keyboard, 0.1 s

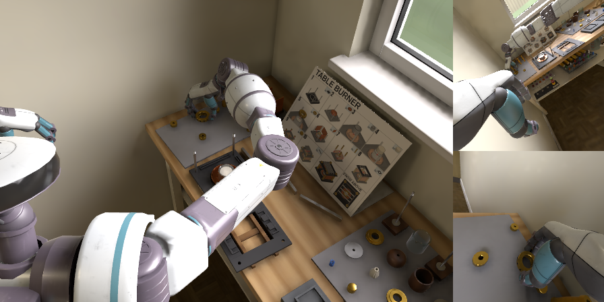R -96 1070 1141, 0 100 1, -92 0 38, 50, tips 21 21 153, 34 92 154, 9 90 155. L -544 843 754, 0 100 1, -87 0 -48, 58, tips 21 -19 153, 30 -97 154, 6 -97 155. Base. Camera 1100, 0 75 66, 100 0 0

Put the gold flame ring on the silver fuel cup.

R> x19 thumb 1 8 -2 index 0 -5 -1 middle -1 -5 -1
